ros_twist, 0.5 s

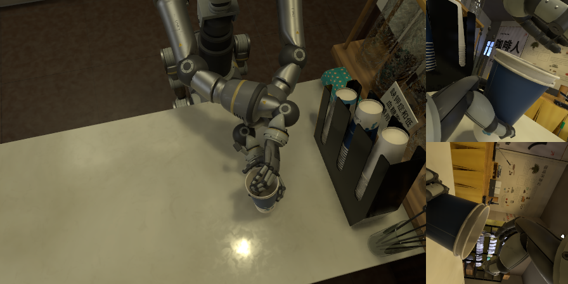R 791 -105 234, 24 -84 -49, 95 11 28, 51, tips 13 8 105, 18 71 106, 3 72 105, -10 72 102, -23 74 92. L 812 -53 108, 86 -37 -35, -48 -83 -28, 69, tips 13 3 104, 18 -79 105, 3 -78 105, -10 -75 102, -23 -72 92. Camera 1062 -298 1156, -40 12 -91, 24 97 2

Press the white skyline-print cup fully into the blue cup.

right_twist: {linear: {x: 0.034, y: -0.173, z: 0.092}, angular: {x: 0.00, y: 0.00, z: 0.00}}
right_gripper: {position: 0.081}
right_thumb: {thumb_x: -0.001, thumb_y: -0.034, thumb_z: -0.004}
right_index: {index_x: 0.000, index_y: 0.030, index_z: -0.004}
right_middle: {middle_x: 0.000, middle_y: 0.036, middle_z: -0.002}
right_ring: {ring_x: 0.000, ring_y: 0.033, ring_z: 0.000}
right_little: {little_x: -0.001, little_y: 0.026, little_z: -0.012}
left_twist: {linear: {x: 0.002, y: -0.003, z: -0.061}, angular: {x: -0.34, y: 0.27, z: -0.01}}
left_gripper: {position: 0.053}
left_thumb: {thumb_x: 0.003, thumb_y: 0.002, thumb_z: 0.000}
left_index: {index_x: 0.000, index_y: 0.000, index_z: 0.000}
left_middle: {middle_x: 0.000, middle_y: 0.000, middle_z: 0.000}
left_ring: {ring_x: 0.001, ring_y: -0.003, ring_z: 0.002}
left_little: {little_x: 0.000, little_y: 0.000, little_z: 0.000}
